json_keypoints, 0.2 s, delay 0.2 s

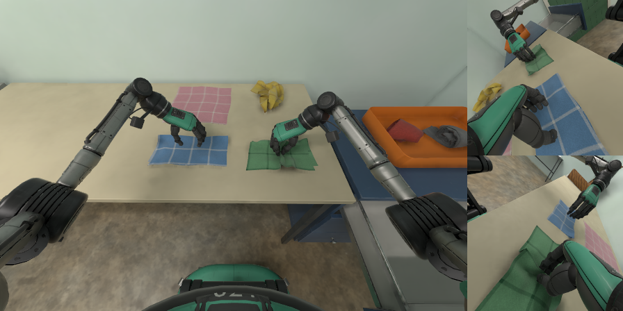R 526 -166 796, 0 0 -100, -1 100 0, 0, tips 16 35 123, 21 51 125, 5 48 126, -12 47 122, -28 49 109. L 546 157 823, -1 0 -100, 0 100 0, 50, tips 15 -14 124, 21 -79 126, 4 -79 125, -13 -80 122, -27 -82 109. Base. Head 0 45. Camera 134 0 1284, 61 0 -79, 0 -100 0
{"right": {"points": [525.9, -165.6, 915.7, 526.5, -175.9, 795.7, 526.3, -155.9, 795.7], "thumb": [16.4, 35.0, 123.2], "index": [21.2, 50.7, 125.2], "middle": [4.9, 48.4, 125.8], "ring": [-12.3, 47.4, 122.1], "little": [-28.1, 49.3, 109.5]}, "left": {"points": [546.5, 156.6, 943.3, 545.6, 191.8, 823.4, 545.7, 122.2, 823.2], "thumb": [14.7, -14.3, 124.4], "index": [20.8, -78.9, 125.6], "middle": [3.6, -79.0, 125.4], "ring": [-12.6, -79.8, 121.7], "little": [-27.3, -82.2, 108.9]}, "base": [0.0, 0.0, 0.000], "head": [0.001, 0.786]}

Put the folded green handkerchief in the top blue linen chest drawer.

{"right": {"points": [525.6, -165.0, 923.2, 525.5, -175.4, 803.3, 525.2, -155.4, 803.2], "thumb": [21.4, 76.9, 100.1], "index": [18.5, 27.3, 112.8], "middle": [5.0, 34.6, 117.8], "ring": [-12.2, 48.0, 122.1], "little": [-28.0, 50.1, 109.5]}, "left": {"points": [547.8, 156.4, 942.5, 546.7, 191.8, 822.6, 546.8, 121.9, 822.4], "thumb": [14.8, -13.8, 124.4], "index": [20.8, -79.1, 125.6], "middle": [3.7, -79.1, 125.4], "ring": [-12.5, -80.0, 121.7], "little": [-27.2, -81.8, 108.7]}}
